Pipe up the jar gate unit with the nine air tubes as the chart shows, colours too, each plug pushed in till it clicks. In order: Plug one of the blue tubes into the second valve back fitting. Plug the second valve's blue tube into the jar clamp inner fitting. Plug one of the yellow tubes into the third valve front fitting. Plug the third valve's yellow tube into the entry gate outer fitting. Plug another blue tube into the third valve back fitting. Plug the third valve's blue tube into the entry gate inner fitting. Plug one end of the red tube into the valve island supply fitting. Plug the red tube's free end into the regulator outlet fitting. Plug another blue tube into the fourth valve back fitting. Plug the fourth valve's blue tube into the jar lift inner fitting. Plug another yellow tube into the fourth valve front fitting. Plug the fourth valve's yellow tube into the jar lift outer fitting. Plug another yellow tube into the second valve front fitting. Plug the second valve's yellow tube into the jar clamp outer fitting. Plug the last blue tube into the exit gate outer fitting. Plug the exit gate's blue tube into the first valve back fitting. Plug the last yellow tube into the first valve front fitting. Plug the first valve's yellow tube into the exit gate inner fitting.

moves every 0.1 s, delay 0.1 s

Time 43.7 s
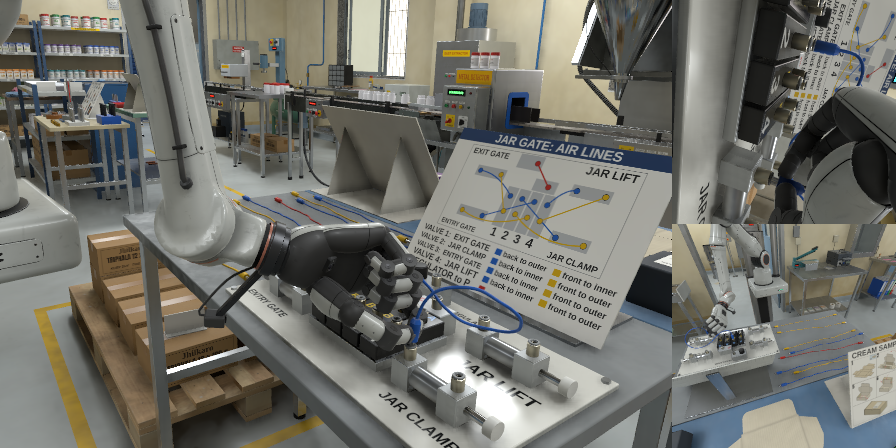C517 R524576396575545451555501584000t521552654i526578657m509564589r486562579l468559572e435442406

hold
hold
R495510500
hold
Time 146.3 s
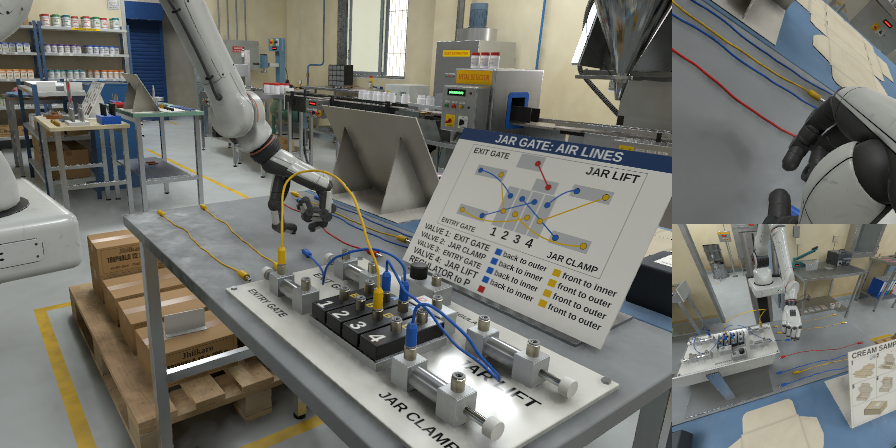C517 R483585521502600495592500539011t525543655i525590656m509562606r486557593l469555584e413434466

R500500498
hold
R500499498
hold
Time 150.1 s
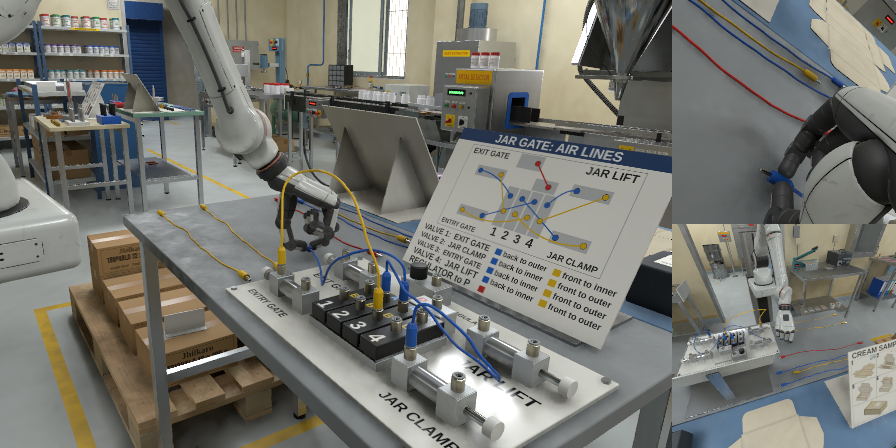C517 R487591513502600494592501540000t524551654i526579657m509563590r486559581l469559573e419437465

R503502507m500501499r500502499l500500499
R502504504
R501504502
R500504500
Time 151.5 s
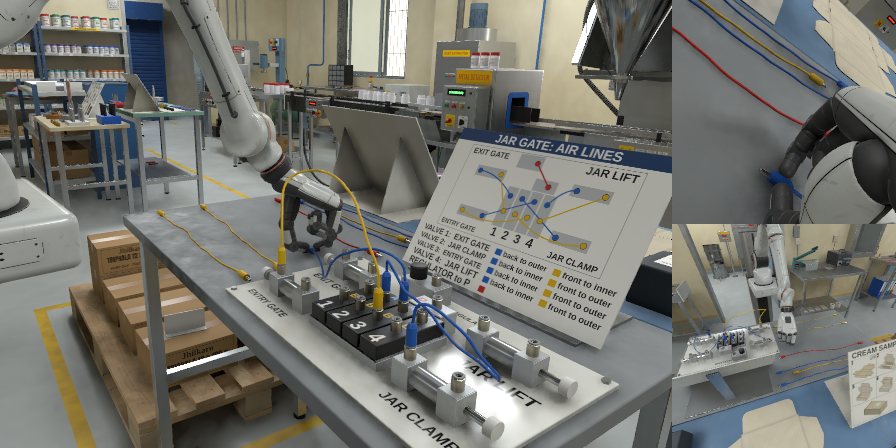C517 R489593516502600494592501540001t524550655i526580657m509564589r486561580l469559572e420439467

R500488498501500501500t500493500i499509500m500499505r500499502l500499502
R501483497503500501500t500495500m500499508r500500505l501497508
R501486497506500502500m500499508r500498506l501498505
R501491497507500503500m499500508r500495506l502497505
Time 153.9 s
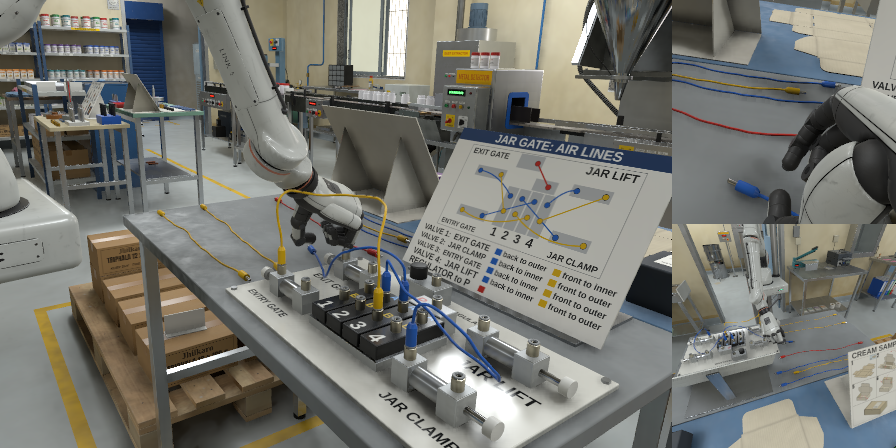C517 R493585509482589542592500539012t524543655i525590657m509562605r486557594l470555585e431439447

R485515526499509500500
R485518523499507500500
R491515511
R497511503
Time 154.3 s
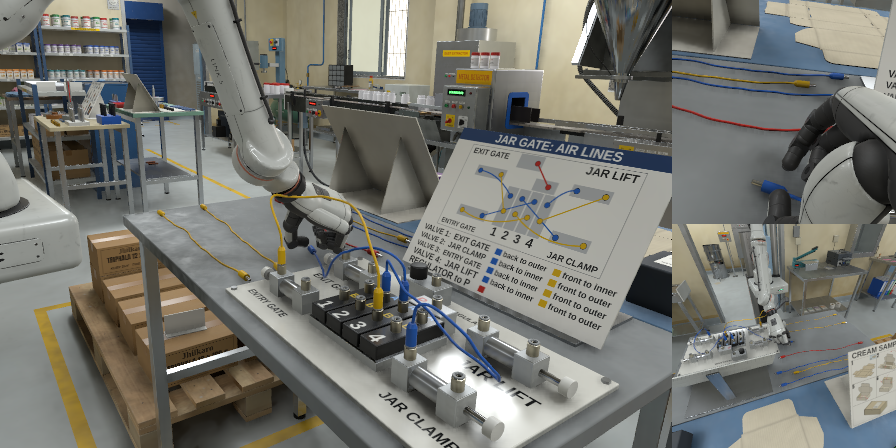C517 R489591517485589542595501531012t524543655i525590657m509562605r486557594l470555585e430441455

R499508501
R500505500
R499503499
hold
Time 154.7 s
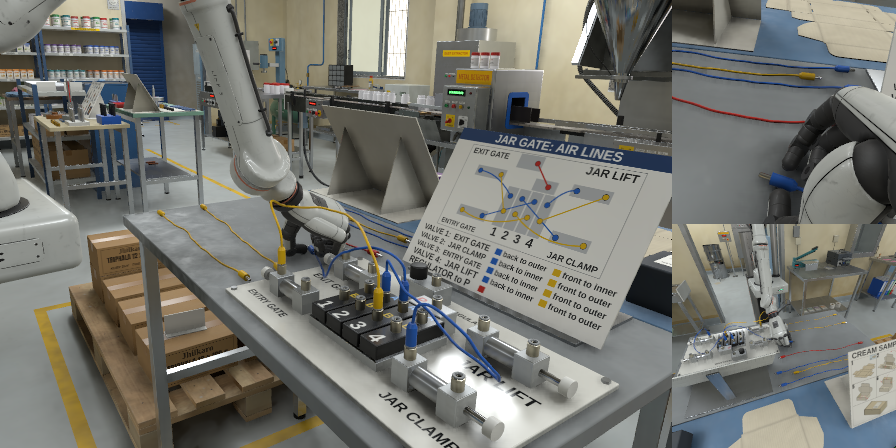C517 R488594518486589542595501531011t524543655i525590657m509562605r486557594l470555585e432444457

hold
Rt500504500i500495500
hold
R499501499i500495500
Rt499503500i500495500
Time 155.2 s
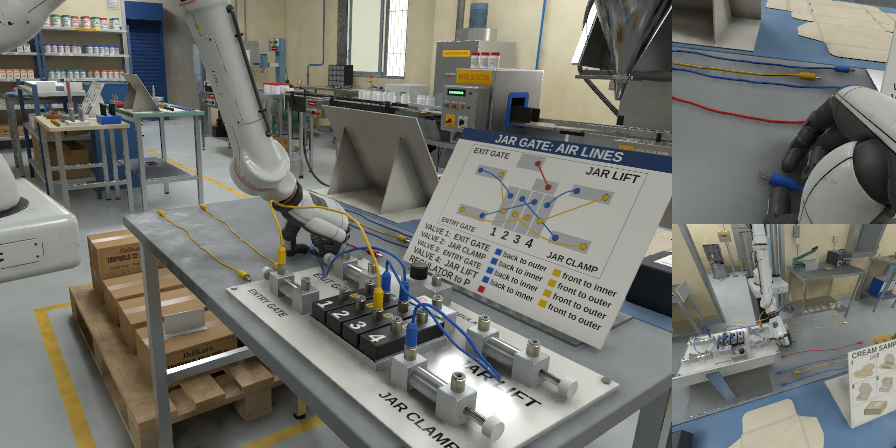C517 R488595518486590542595501531007t525546654i525586656m509562605r486557594l470555585e432444457

hold
Rt499503500i500495500
Rt499503500i500495500
Rt499503500
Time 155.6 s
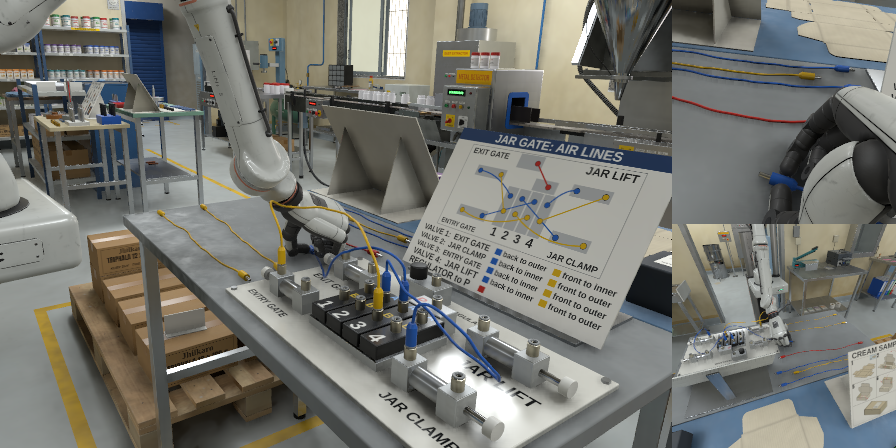C517 R488595518486590542595501531002t525549654i526582656m509562605r486557594l470555585e432444457

Rt500502499i501498499
Rt501510495i502490494m500500497r500500497l500501497
Rt502518491i504482489m500500495r500500496l501500496
Rt502521489i504480487r500500496l501501496
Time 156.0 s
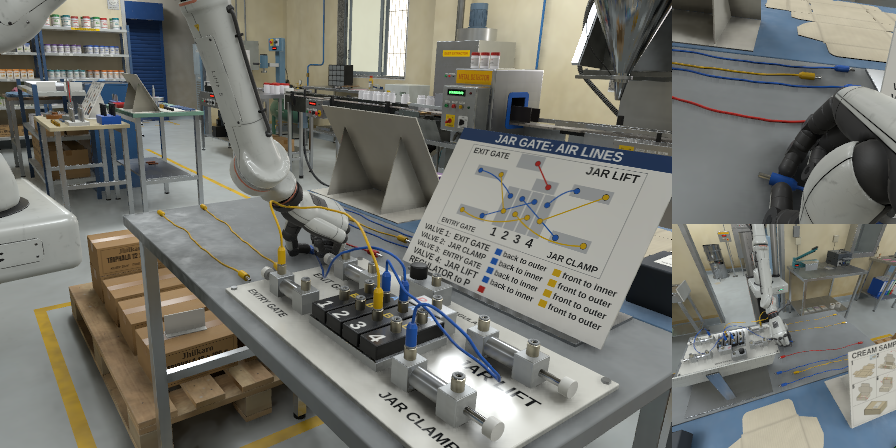C517 R488595518486590542595501531000t525551653i526579656m509562604r486557593l470556584e432444457

R500498499t502522489i504480488m500500495r500500496l501501496
R500494498m500500496r500500496
R501485495501500499500t502518491i503483490m500500496r500500496l501501497
R502473491501501496500t501514494i502486493m500500496r499501496l500501497
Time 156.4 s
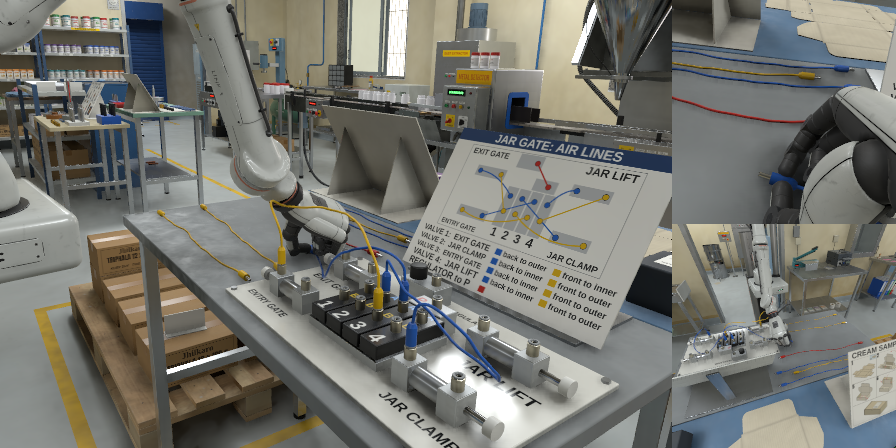C517 R488594517486589542595501531000t525552654i527578656m509562598r486557587l470557579e432444457

R504463488500501492500t501510496i501490495m500500496r499501496l500501497
R504456486499500487500t501510495i500490495m500500496r500501496l500501497
R504454485498500484500t502513493i502488493m500500496r500501496l500501497
R505457484497501483500t502515492i502486492m500501497l500501497
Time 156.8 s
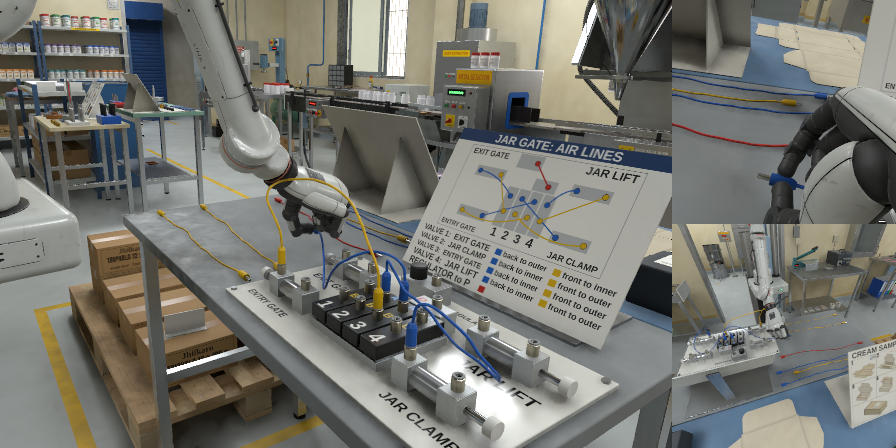C517 R491579512497591542595489530000t525551654i527578656m509562593r486558583l469558575e423433451

R505462484495501483500t503518491i503484490m500502498r499502498
R505466484493502483500t503520490i503482489
R506469483492503483500t503522488i504480488r499502499
R507472481491503484500
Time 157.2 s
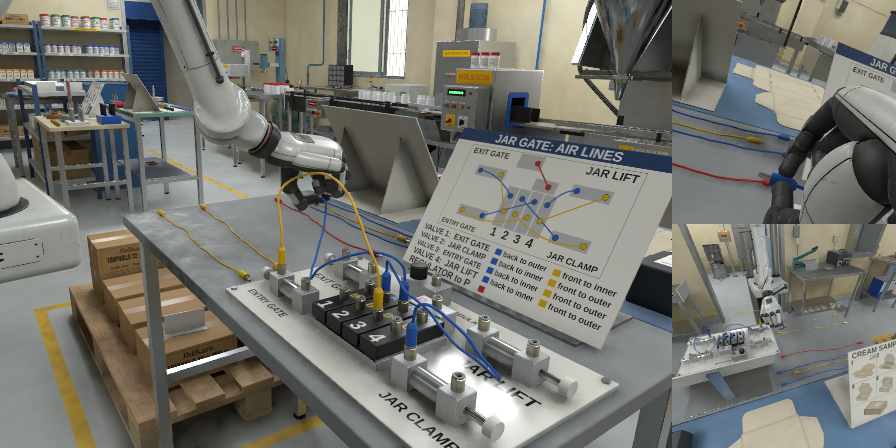C517 R494562505522591535590467529000t525552654i526578656m509564589r486560579l469559572e411424445

R507475480489503485500
R506478479488504486500r500501500
R505481478487506487500
R503484476486506488500
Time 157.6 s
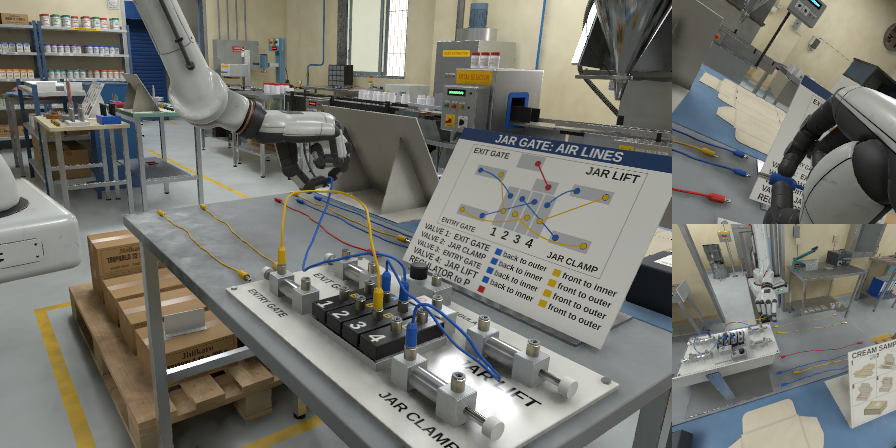C517 R498551495544588519582452532000t525552654i527578656m509564589r485561579l469559572e402420442

R501487475484506490500
R500491472483507492500
R497494473483507493500
R495497473482507495500t503523488i504478487
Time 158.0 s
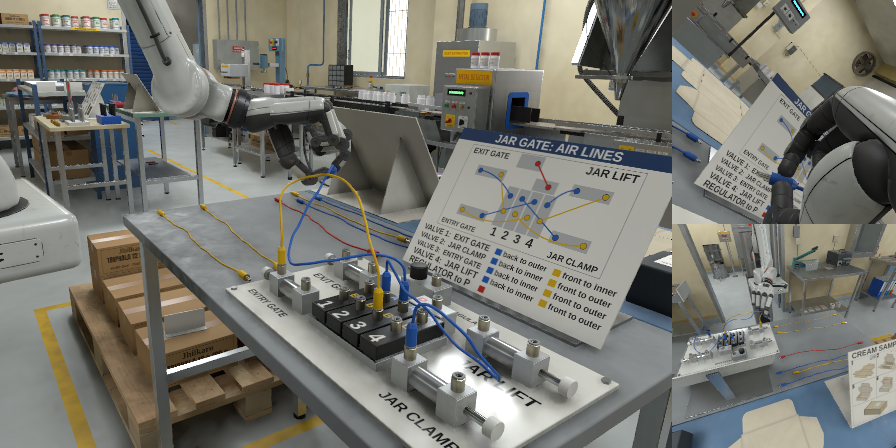C517 R500544483557582496578448536000t525552654i527578656m509564589r486561579l469559572e397418441

R494499473481507497500
R494502474481506498500
R493505475481506500500
R492507475482507501500
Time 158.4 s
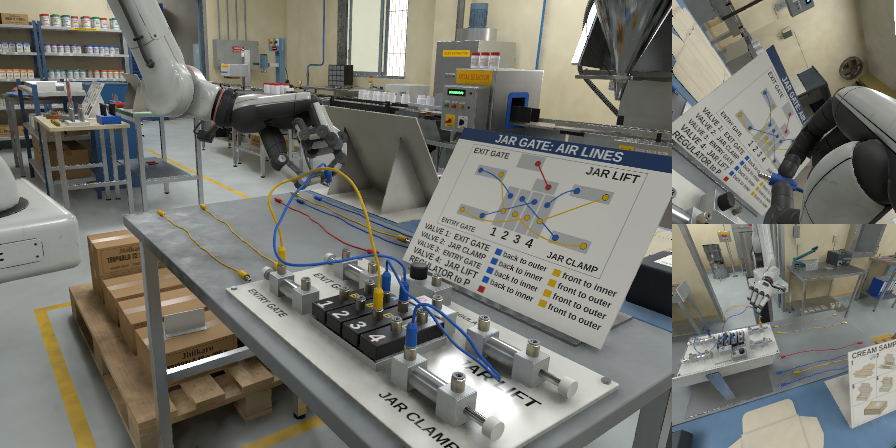C517 R497544470560574469578454542000t525552654i526578656m509564589r486561579l469559572e395417442

R493509476482507502500
R494512477481507503500
R494515479482506505500
R494518481483506506500
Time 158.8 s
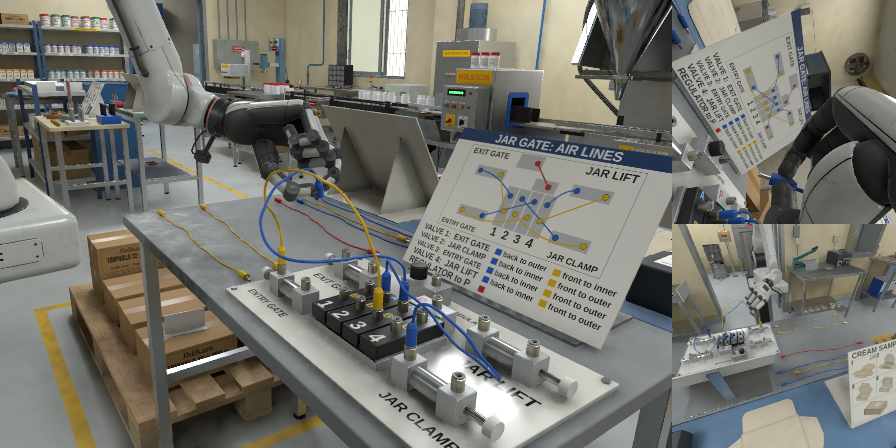C517 R494547458553564445584469544000t525552654i526578656m509564589r486561579l469559572e398419446

R495520481483506506500t502521489i504480488
R496523482483506507500t503524487i505478486
R496524484484506507500
R496521487488504506500t503521489i504480488m500500499
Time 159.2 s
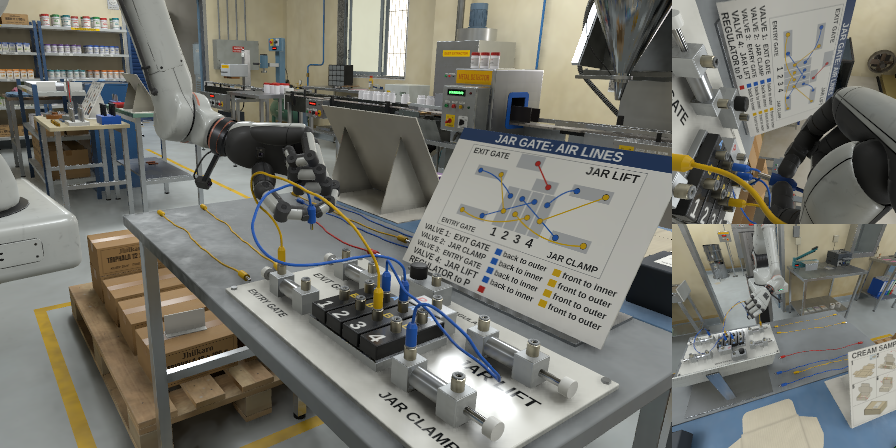C517 R491555449542553426590489542000t525552654i526578656m509564589r486561579l469559572e406425454

R497515491493503504500t503523487i505478486
R498507495t503522488i505479487
Rt502518491i504483490m500500499r500501499
Rt502514494i503486493m500501498r500502498l500501499
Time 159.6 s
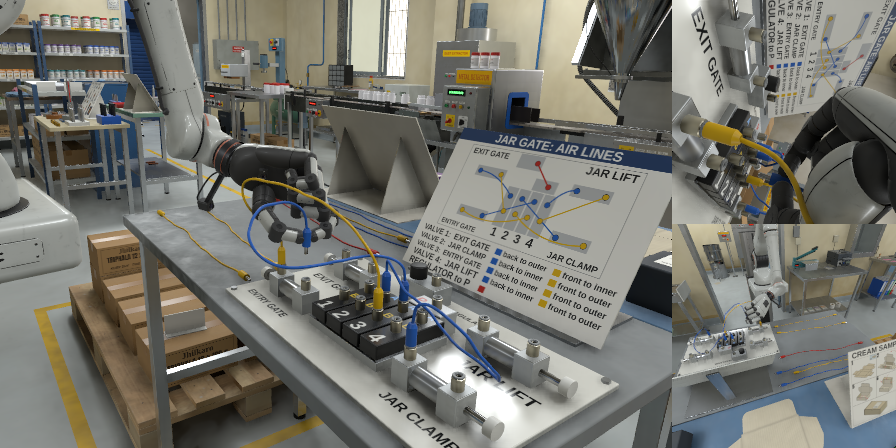C517 R490562444534545418592500538000t525552654i526578656m509564588r486561579l469559572e412430460

Rt501511495i502489495m500501499r500501498
Rr500500499
Rm500499501r500499501l501499501
hold
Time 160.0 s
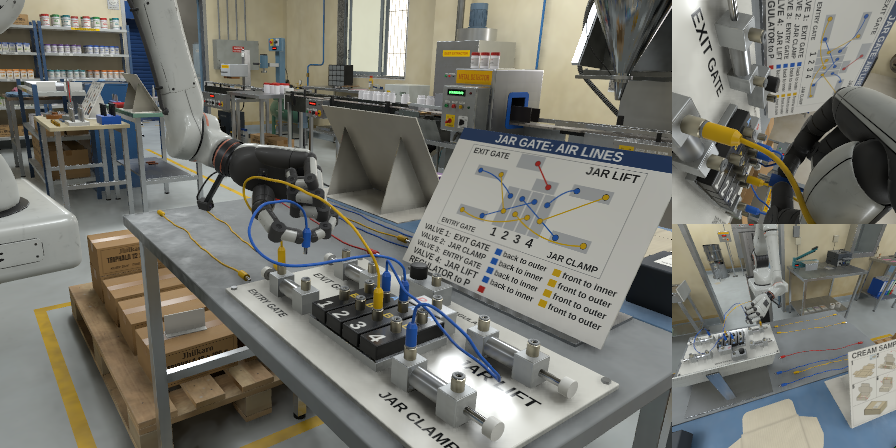C517 R490561445535546418592499539000t524551655i526578657m509565587r486562578l468560571e412430460

R499503499499500500500
R499515498498500498500
R499524498498500496500
R499521499t501513494i502488493m500500501
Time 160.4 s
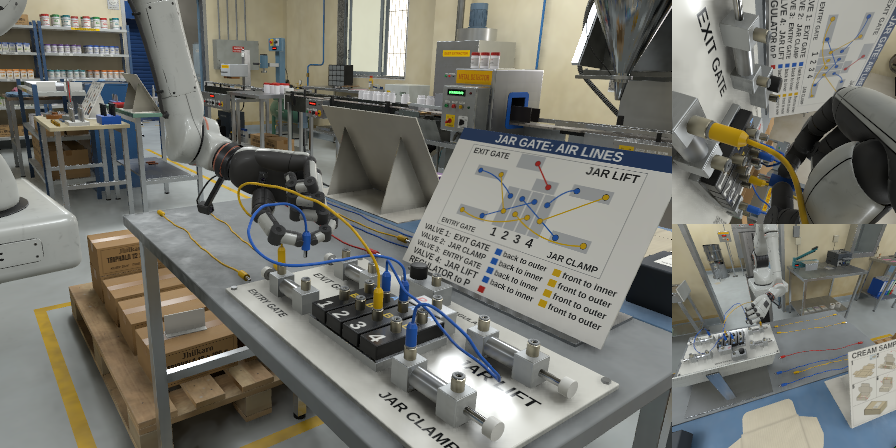C517 R489564444535544417592499538000t524551655i526578657m509564588r486561579l469559572e414433462

R499512500i503487493
R499506499t502515493i503486492
R499504499t501512495i502489494
R500504499
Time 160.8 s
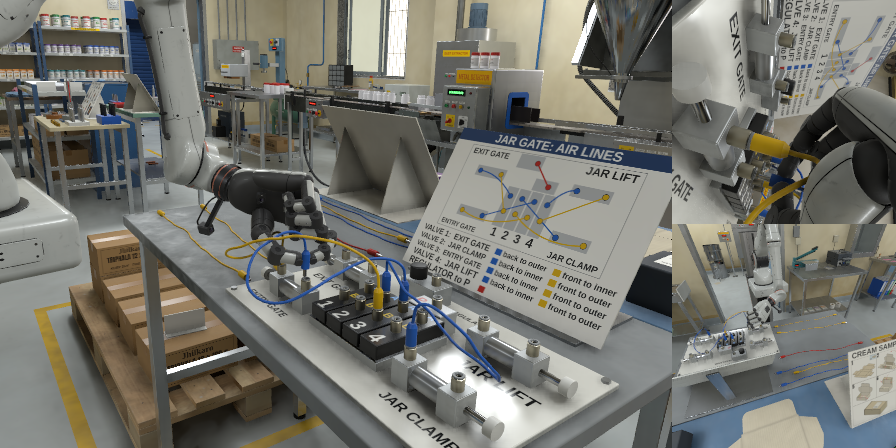C517 R489571444536542417592497539000t524551655i527578657m509564589r486561579l469559572e419439467

R500503499t502512495
Rt502512494i502488494
Rt503515493i503486492
Rt503517492i503484491
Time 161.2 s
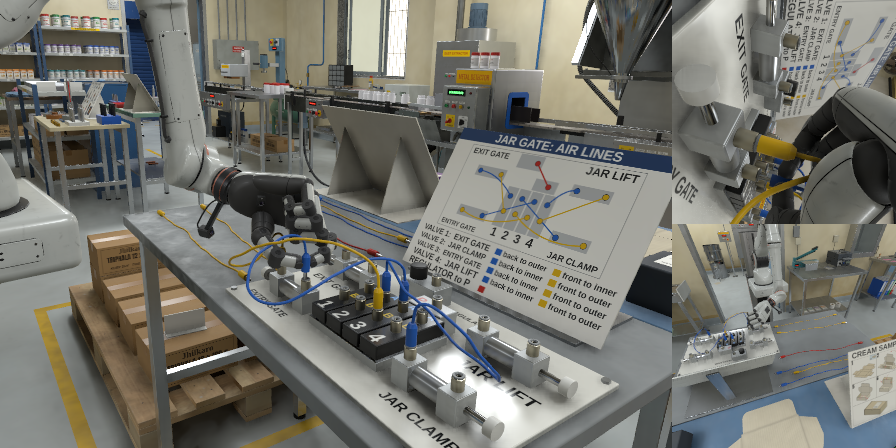C517 R489572444536542417592497539000t524551655i526578657m509564589r486561579l469559572e420440468

Rt503520490i504482489
Rt504522488i504479487
Rt503520490i504481489
Rt503522488i504479487
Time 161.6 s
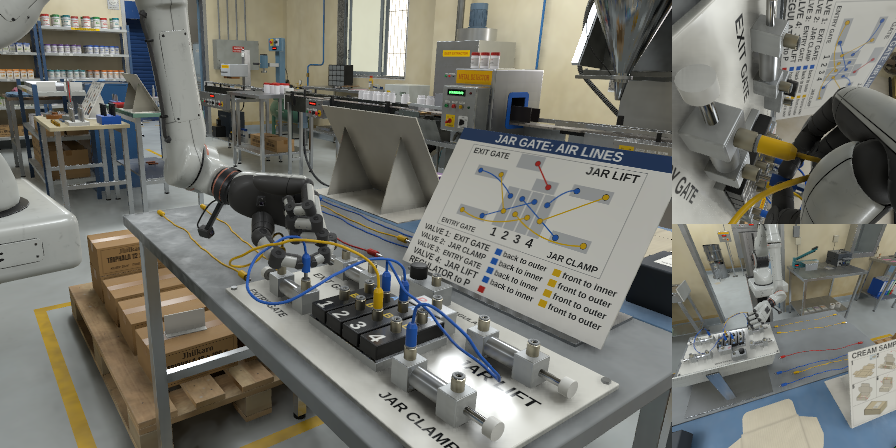C517 R489572444536543417592497539000t524552655i526578657m509564589r486561579l469559572e420440468

Rt504524487i505477486
Ri505477485
R499497499
R499495500t503522488i504479487
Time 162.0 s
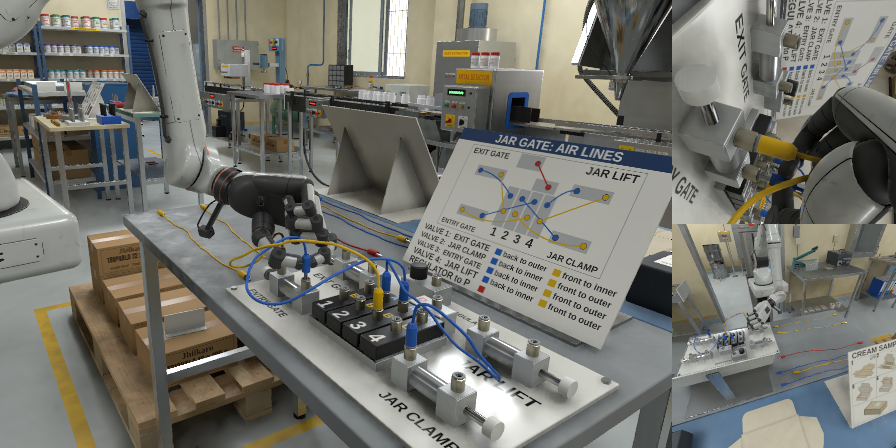C517 R489572444536543417592497539000t524552655i526578657m509564589r486561579l469559572e420440468

R499496502t503518491i504482490
R499499503t502514493i503486492m500501499r499501499l500501499
R500501502t502512495i502488494
R500502500l501500500
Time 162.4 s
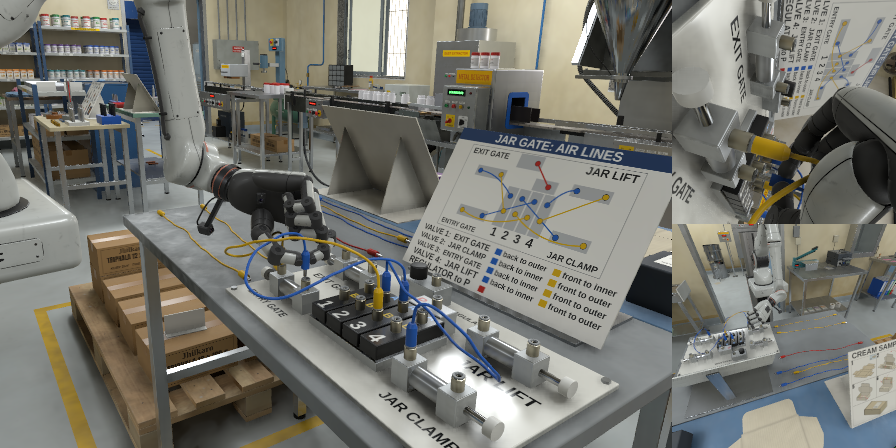C517 R489571445536543417592497539000t524552655i526578657m509564588r486561579l469560571e419439467

R500502499m500499501l501499501
R499503499t502513494r500500501
Rt503515493i503485492
Rt503517491i503483490
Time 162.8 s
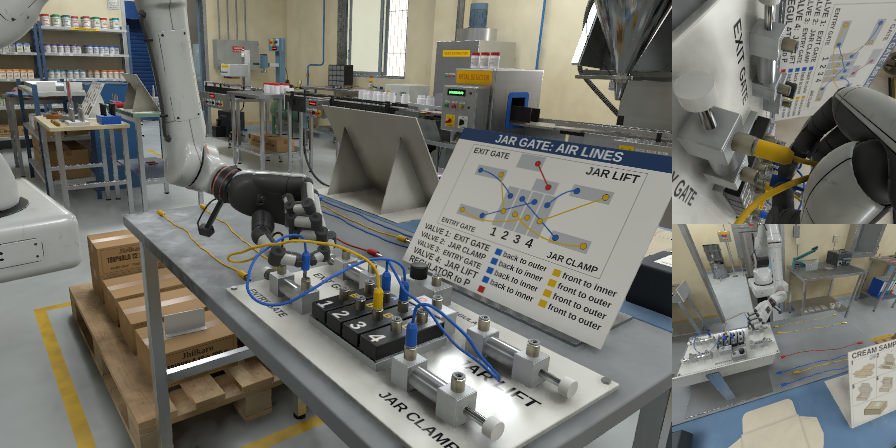C517 R489572445536542417592497539000t523552655i526578657m509564588r485562579l468560572e419440468

Rt504520490i504481489
Rt504522488i502479486
Rt506524486i500476484
hold
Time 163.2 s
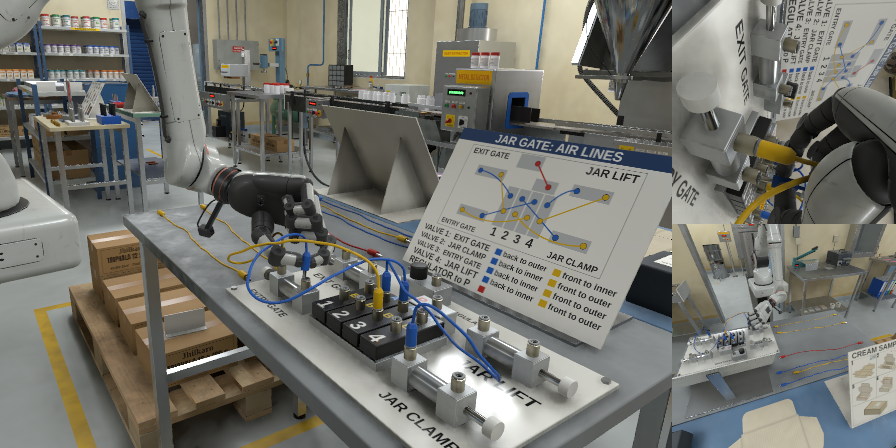C517 R489572445536543417592497539000t521552655i527578658m509564589r485562579l468559572e419440468

hold
hold
hold
hold
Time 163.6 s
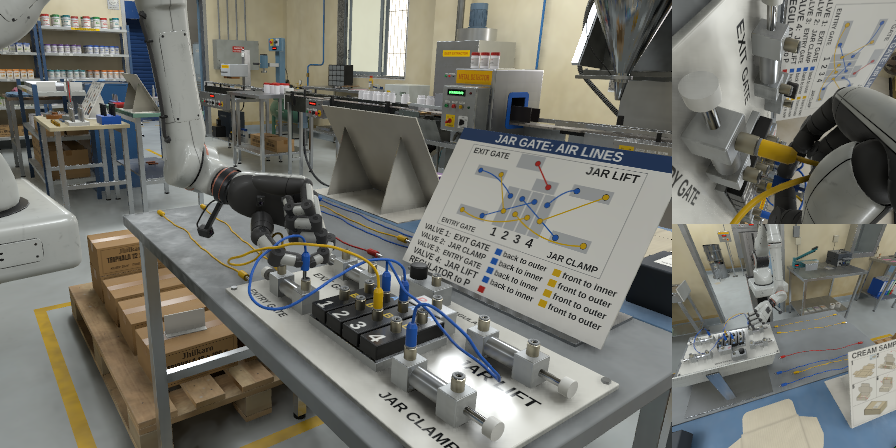C517 R489572445536543417592497539000t521552655i527578658m509564589r485562579l468559572e419440468

R501497499
R501495499
R502496499t506523488i504477485
R503498498t505519491i503481489m500501499r500501498l500501499
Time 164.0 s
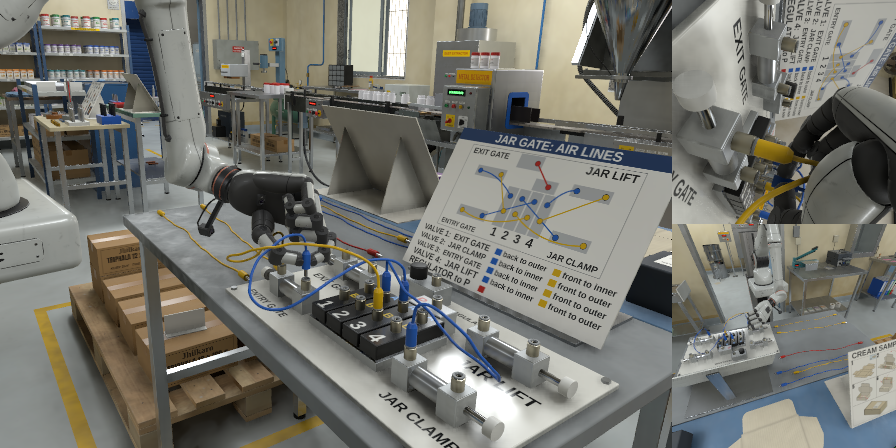C517 R489571445536543417592497539000t522552655i527578658m509564589r485562579l468559572e419439468

R502500498t504514493i502485491m500501498
R501501499t504512495i502487493
R500502500m500499500
R500503500r500499501l501499501
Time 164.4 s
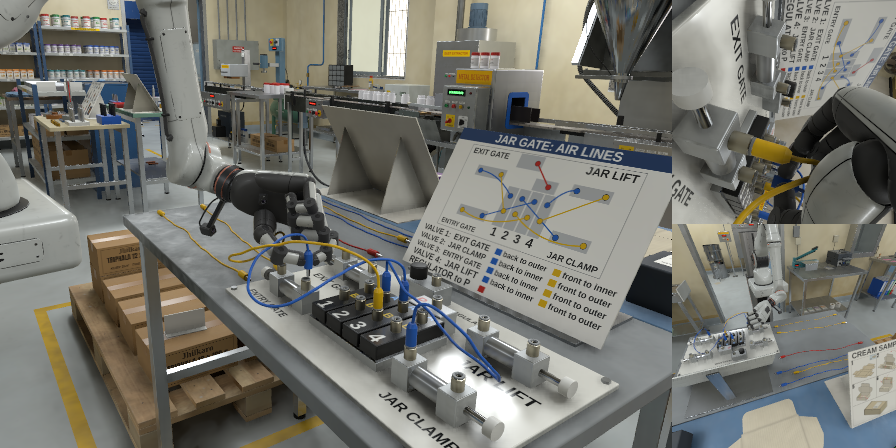C517 R490571445536543417592497539000t522552655i526578658m509565587r486562578l468560571e420439467

hold
Rt504514494i502486492m500500501
Rt504516492i502484490
Rt505519491i502482489
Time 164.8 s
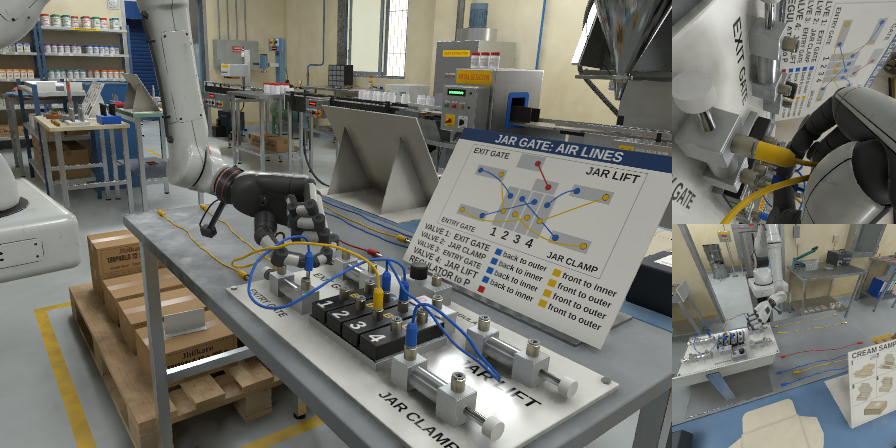C517 R490572445536542417592497539000t522552655i528578658m509564588r486561579l468560572e420440468

Rt505521489i502480487
Rt505523487i503478485
Rt505522488i505479486
Rt505520490i504481488
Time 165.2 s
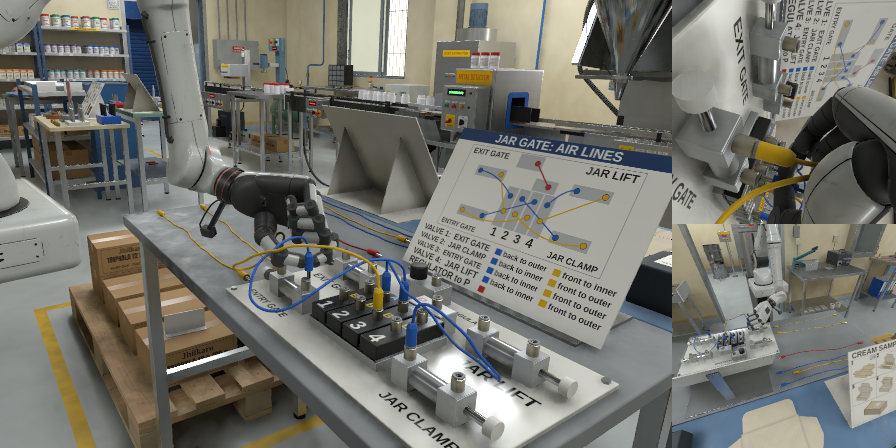C517 R490572445536543417592497539000t522552655i526578658m509564588r486561579l468559572e420440468

Rt504515493i503485491m500501499r499501498l500501499
R499497499t504514493i503486492r499501499
R499495499t504516492i503484490l501500500
R497496501t504513494i503487493
